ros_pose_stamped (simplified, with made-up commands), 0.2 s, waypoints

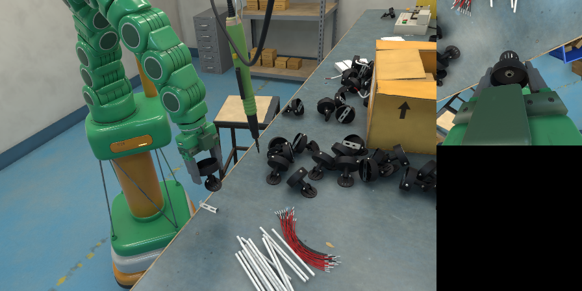R 593 258 127, 17 10 -98, 48 -88 -1, 65. Camera 1276 186 663, -82 13 -56, 24 96 -12
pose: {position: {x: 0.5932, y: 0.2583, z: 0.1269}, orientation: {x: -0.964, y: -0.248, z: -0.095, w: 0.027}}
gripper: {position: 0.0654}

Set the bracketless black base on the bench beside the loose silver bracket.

pose: {position: {x: 0.6412, y: 0.2331, z: 0.1234}, orientation: {x: -0.966, y: -0.244, z: -0.085, w: 0.019}}
gripper: {position: 0.0556}
